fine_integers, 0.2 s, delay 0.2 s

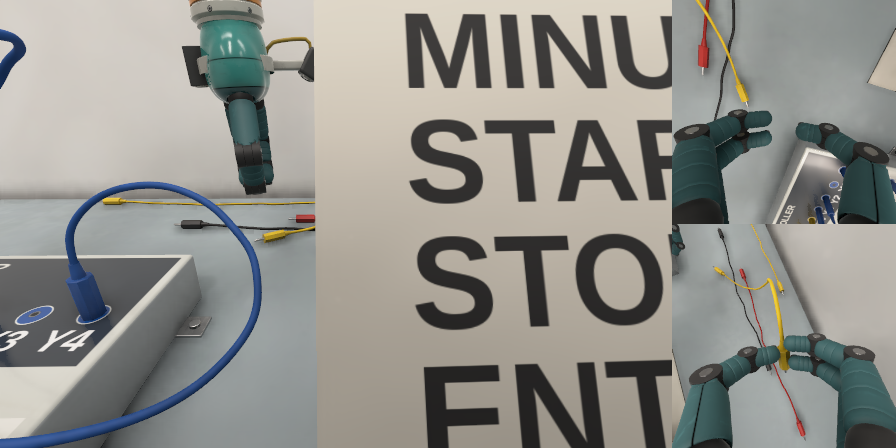R 670 -229 1005, 17 52 -84, 95 -31 0, 5, tips 0 -13 130, 12 8 130, -12 12 131. L 490 84 898, 0 -6 -100, -97 -25 1, 23, tips 0 20 129, 12 -20 131, -12 -20 131. Base. Head 0 23. Camera 193 0 983, 92 0 -39, 0 -100 0
67029,-22901,100485,-22096,-15962,-6623,543,0,-1273,13039,1152,797,13039,-1151,1164,13105,48954,8428,89759,24453,-18994,549,2291,0,2031,12930,1151,-1976,13088,-1152,-1966,13090,0,0,0,7,4010

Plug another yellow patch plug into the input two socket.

67029,-22887,100502,-22096,-15961,-6629,0,0,688,11586,1152,-610,12035,-1151,-569,12046,53903,7522,86493,26500,-17450,-1257,2355,0,2098,13006,1151,-1987,13080,-1152,-1977,13082,-19,17,0,9,4007
